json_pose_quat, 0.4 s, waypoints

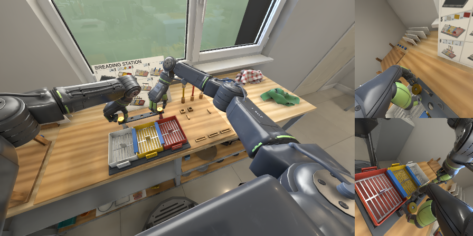R 555 -101 928, 1 1 -100, -41 91 0, 33, tips 15 23 125, 24 70 125, 6 70 125, -10 40 66, -22 39 59. L 557 102 927, 0 2 -100, -34 -94 -1, 32, tips 15 -23 124, 24 -71 125, 7 -70 126, -10 -40 66, -21 -39 59. Base. Camera 98 -28 1369, 62 -23 -75, -35 -94 0
{"right": {"position": [0.555, -0.101, 0.928], "rotation": [0.006, -0.208, 0.978, 0.003], "gripper": 0.033, "thumb": [0.015, 0.023, 0.125], "index": [0.024, 0.070, 0.125], "middle": [0.006, 0.070, 0.125], "ring": [-0.010, 0.040, 0.066], "little": [-0.022, 0.039, 0.059]}, "left": {"position": [0.557, 0.102, 0.927], "rotation": [0.008, -0.985, 0.171, 0.001], "gripper": 0.032, "thumb": [0.015, -0.023, 0.124], "index": [0.024, -0.071, 0.125], "middle": [0.007, -0.070, 0.126], "ring": [-0.010, -0.040, 0.066], "little": [-0.021, -0.039, 0.059]}, "base": [0.000, 0.000, 0.000]}

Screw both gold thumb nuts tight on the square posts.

{"right": {"position": [0.557, -0.101, 0.926], "rotation": [0.006, -0.207, 0.978, 0.001], "index": [0.024, 0.071, 0.125], "middle": [0.006, 0.070, 0.126], "ring": [-0.010, 0.040, 0.065], "little": [-0.021, 0.039, 0.059]}, "left": {"position": [0.558, 0.101, 0.927], "rotation": [0.007, -0.985, 0.172, 0.003], "little": [-0.022, -0.039, 0.059]}}
